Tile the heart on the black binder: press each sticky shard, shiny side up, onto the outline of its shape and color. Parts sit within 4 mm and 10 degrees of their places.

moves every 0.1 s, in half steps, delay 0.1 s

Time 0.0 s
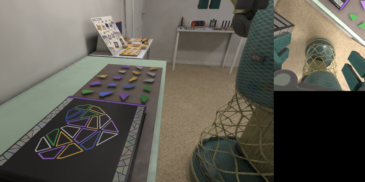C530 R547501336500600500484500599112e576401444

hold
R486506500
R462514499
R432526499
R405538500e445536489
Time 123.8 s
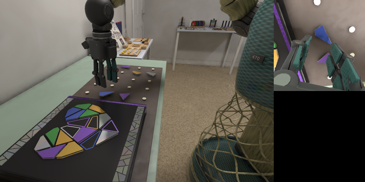C530 R474561380499600499561501579045e539432453

R557508622500494498500e538472596
R557508622500494498500e540476594
R557510622502494498500e544482595
R557512620502494498500e547486591
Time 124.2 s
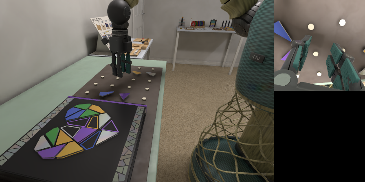C530 R486562407500600499558501582045e548426474

R552514612e545490585
R546512599500496500500e541494572
R533512573502496500500e529496552
R522510545e516500530
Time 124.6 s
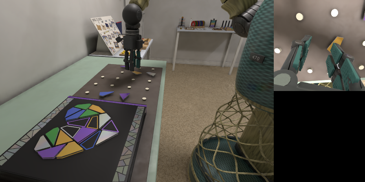C530 R497565430500600499555501584045e557424493

R510506519e507500511
Re502500500
R500498500
hold
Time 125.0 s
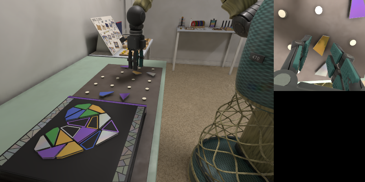C530 R500567437500600500554500584045e560424497

R500504500
R500524500500502500500
R500544502500506500500
R500542502
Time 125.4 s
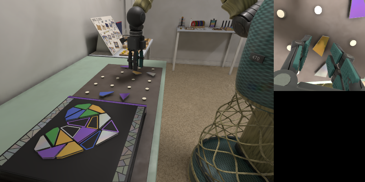C530 R500569437500600500554500584045e559424496

R500526500
R502510500
hold
hold
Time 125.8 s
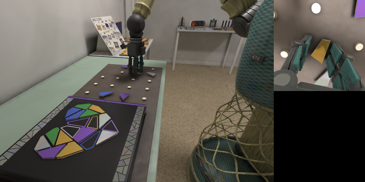C530 R500575437500600500556500583045e555426493

R500500500500500500481
hold
hold
hold
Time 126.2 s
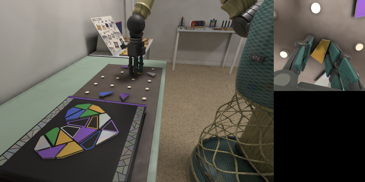C530 R500575437500600500556500583030e555426493

R500494498
R500466498
R500442498e533482526
R502454500e525488523
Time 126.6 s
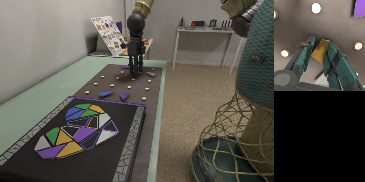C530 R500573437500600500556500583030e557425493

R500484502e509498509
Re500502502
hold
R501496494
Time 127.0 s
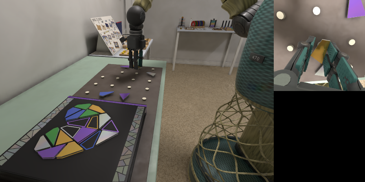C530 R500567437500600500556500583030e560423497

R495484473500504500500
R487474448500510500500
R477480416500516500500
R472492393500520500500e461498410
